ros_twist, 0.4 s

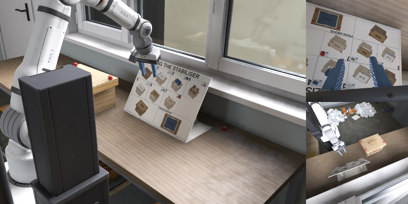R 144 -581 280, 14 -35 -93, 94 35 1, 42. Base. Camera -753 320 758, 63 -65 -44, -72 -70 1

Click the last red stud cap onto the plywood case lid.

twist: {linear: {x: -0.222, y: -0.084, z: 0.001}, angular: {x: -0.06, y: -0.03, z: 0.06}}
gripper: {position: 0.042}
cmd_vel: {linear: {x: 0.000, y: 0.000}, angular: {z: 0.000}}
